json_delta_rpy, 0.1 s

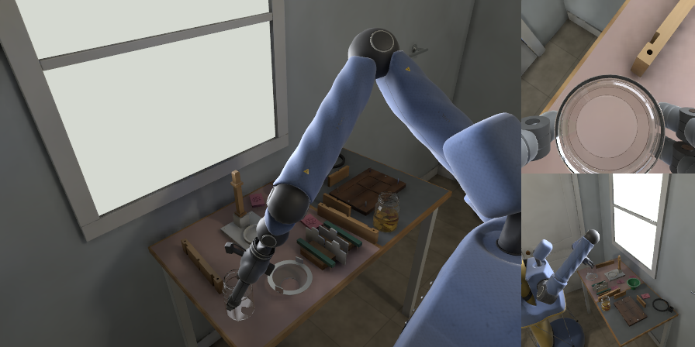R 522 297 84, 34 25 -91, 60 -80 0, 76, tips 0 -50 176, 15 48 178, -15 47 178. Base. Camera -103 580 880, 72 -44 -53, -56 -83 -7

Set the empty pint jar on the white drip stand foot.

{"arm": {"position": {"x": 0.0, "y": -0.2, "z": 6.3}, "grip": 0.40}}
